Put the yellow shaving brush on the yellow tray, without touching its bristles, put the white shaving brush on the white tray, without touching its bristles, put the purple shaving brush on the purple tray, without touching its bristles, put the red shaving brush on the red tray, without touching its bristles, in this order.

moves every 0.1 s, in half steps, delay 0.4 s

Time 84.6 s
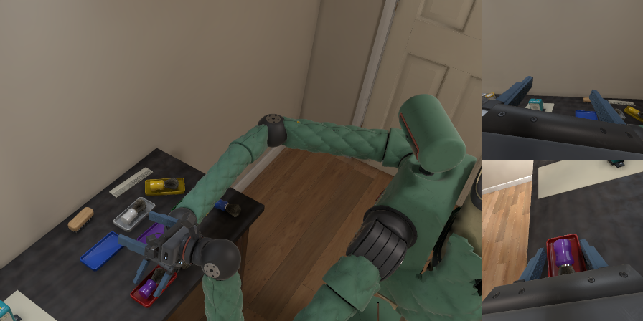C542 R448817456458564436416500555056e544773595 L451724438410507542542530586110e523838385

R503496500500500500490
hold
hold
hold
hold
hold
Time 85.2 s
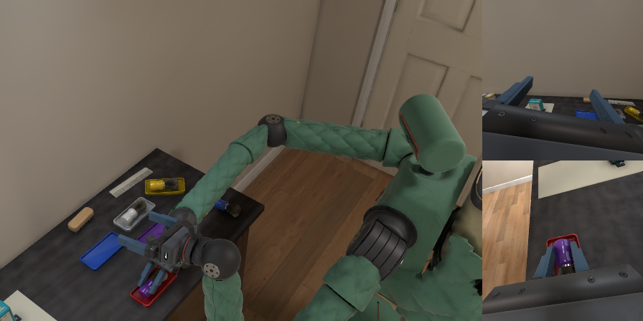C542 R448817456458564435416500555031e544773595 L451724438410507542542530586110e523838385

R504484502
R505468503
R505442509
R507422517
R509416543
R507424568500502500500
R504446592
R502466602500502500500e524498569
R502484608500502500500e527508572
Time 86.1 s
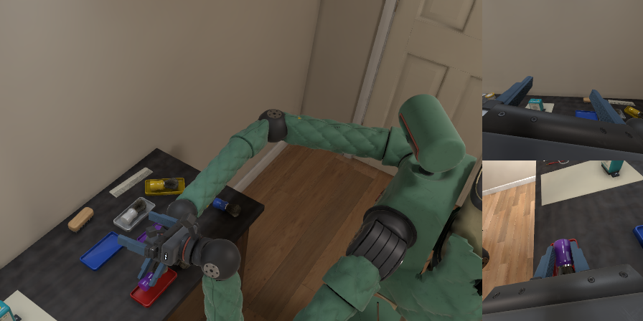C542 R449807458458564436416500555031e545768597 L450724438410507542542530586110e523838385

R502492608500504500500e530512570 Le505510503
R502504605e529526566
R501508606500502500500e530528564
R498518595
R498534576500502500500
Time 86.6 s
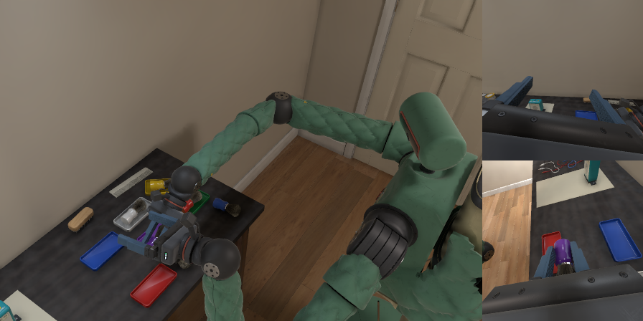C542 R449795481456564436417500556031e551762616 L451724438410507542542530586110e524838386

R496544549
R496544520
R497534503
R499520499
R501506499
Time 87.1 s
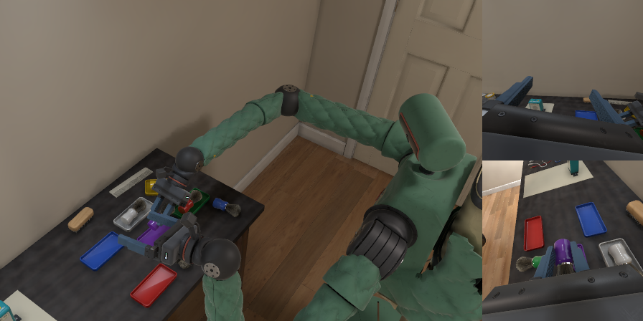C542 R449800506455564437419500558031e560768634 L451724438410507542542530586110e524838385

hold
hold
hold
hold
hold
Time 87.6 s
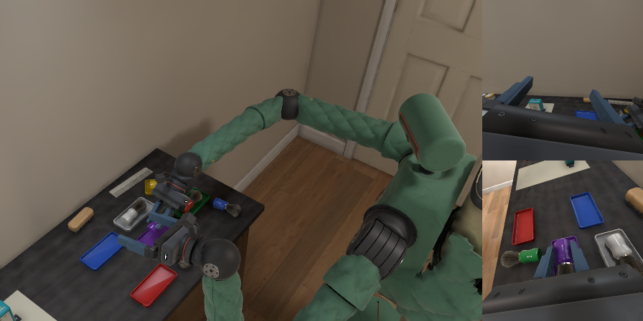C542 R447808509455564437419500558031e560773634 L450724438410507542542530586110e524838385

hold
R503496497
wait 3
R501504499497500503500
R499512496496500504500
R498520494490500506500
R496520493487500509500
R496522493488502508500
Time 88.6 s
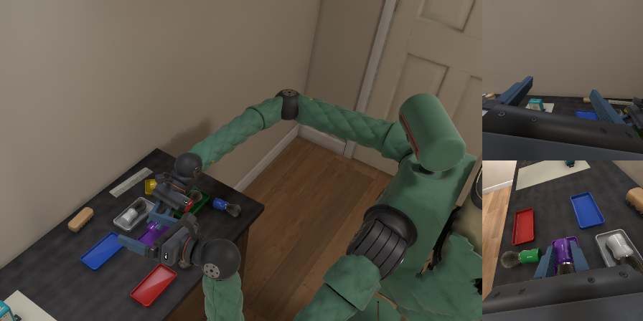C542 R447808508455564437419500558031e560773634 L451724438410507542542530586110e524838385

R498522491494500505500
R499518493497500503500
R500512497499500501525
hold
hold
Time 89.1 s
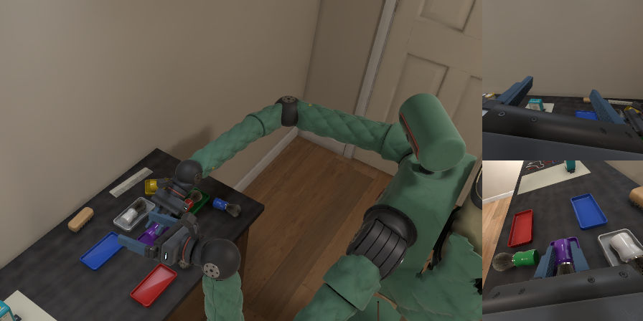C542 R446814507452556433419500559031e561782634 L450724438410507542542530586110e524838385

hold
hold
hold
R505486503
R509470508500500500504
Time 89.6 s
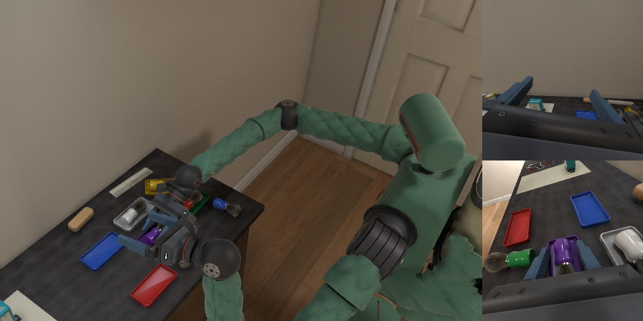C542 R445817506451554432419500558056e561785634 L451724438410507542542530586110e524838385

R516446518
R522428528500500500506
R533420543501498499500
R542424556504498496500e524456543
R551442573507496496500
R559458582507496496504
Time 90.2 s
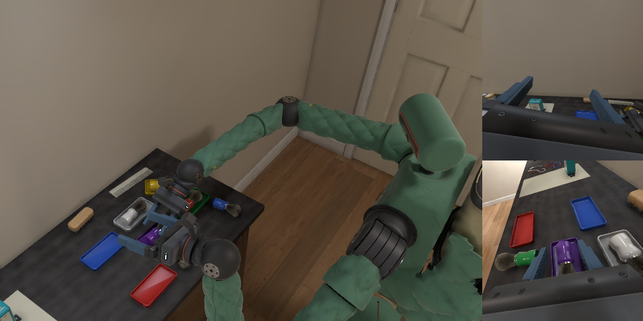C542 R447810508451554432419500558062e562782636 L450724438410507542542530586110e524838385

R563478589506496495500
R561492587507496493500
R559504582507494493500
R551512570506496495500
R538524552504498496500e535514530
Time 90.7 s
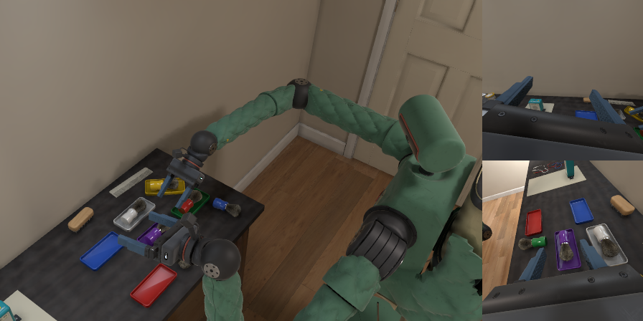C542 R459795525454559434418499557066e572771650 L451724438410507542542530586110e523838385

R525530531503498497500e522516518
R512526511
R504524502
hold
R503500500
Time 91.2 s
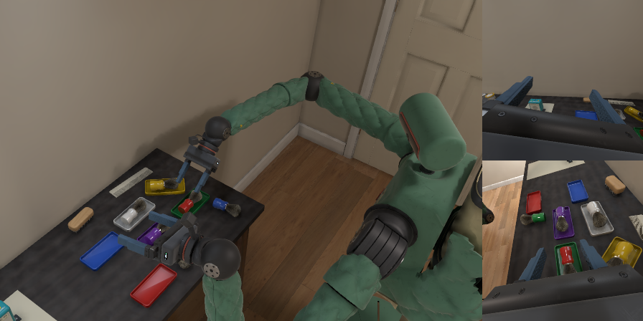C542 R471798543458564435416500555066e586771664 L451724438410507542542530586110e524838385

hold
hold
hold
R499508496
R498520491
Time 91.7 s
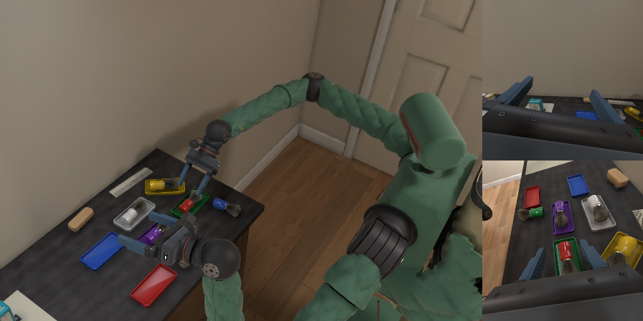C542 R472802544459564436416500554066e587773665 L451724438410507542542530586110e524838385

R494538484
R491550481501500501500
R493550483
R495540486
R496526490
R499514493
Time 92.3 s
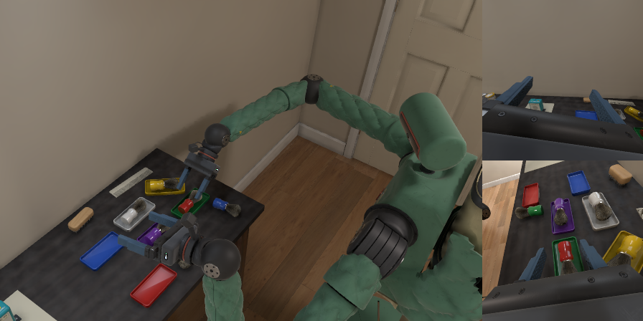C542 R471807542459565435416501554066e585776664 L451724438410507542542530586110e524838385

hold
R503500500
hold
R503498500500500500460
R503496500500500500460
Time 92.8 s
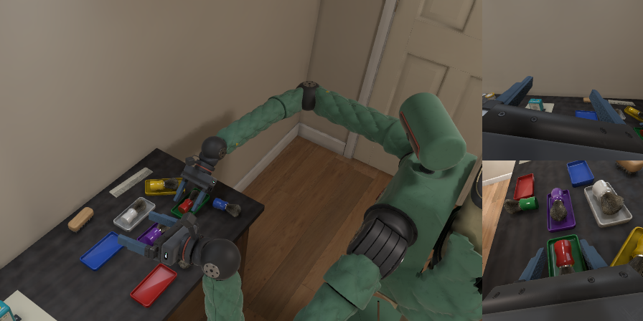C542 R469817538459565436416500554066e583781661 L451724438410507542542530586110e524838385

R503496500500500500460
R503496500500500500460
R503496500500500500490
R503496500500500500490
R503496500500500500490
hold
